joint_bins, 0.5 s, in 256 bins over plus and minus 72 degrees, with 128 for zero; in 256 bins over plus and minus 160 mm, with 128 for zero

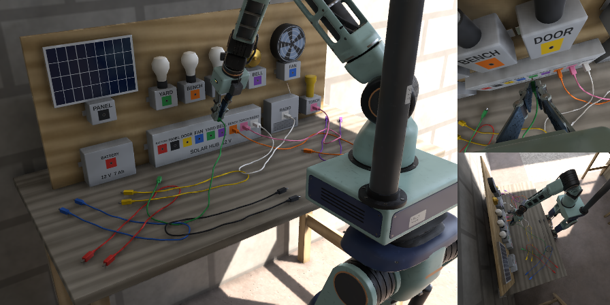R joints -32 37 -33 108 54 17 -39, 634 46 154, 48 -1 -88, -2 -100 0, 11. Torso joints 406. Base. Camera -566 803 684, 75 -50 -43, -56 -83 -3

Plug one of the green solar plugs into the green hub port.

142 134 146 127 137 117 117 0 128 128 128 128
